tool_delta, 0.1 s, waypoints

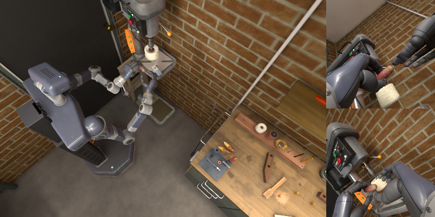R -130 1022 744, -46 0 89, 83 -34 43, 40, tips 15 20 124, 21 75 125, 4 74 125, -13 75 122, -28 77 110. L -167 1026 810, 75 20 63, -21 98 -6, 18, tips 16 -32 124, 22 -65 125, 4 -65 125, -12 -60 120, -27 -61 109. Base. Camera 1295, -1 90 43, 100 1 0

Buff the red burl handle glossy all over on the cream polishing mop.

R500501513500500500501t500500500m500501500l500499500 L500500500500500500486t504467485i498518493m500510496r500501500l500500500 B500501500
